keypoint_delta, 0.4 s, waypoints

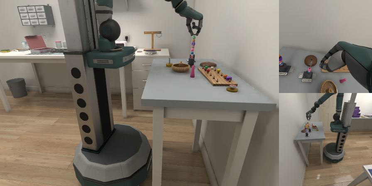R 290 49 902, 20 94 28, 86 -3 -51, 2, tips 15 34 124, 16 58 126, 7 44 65. Base. Camera 1033, -1 39 92, 100 3 0

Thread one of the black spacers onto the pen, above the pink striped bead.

R495501525498499502491499508t501504499i501496499m500500500 B500500500
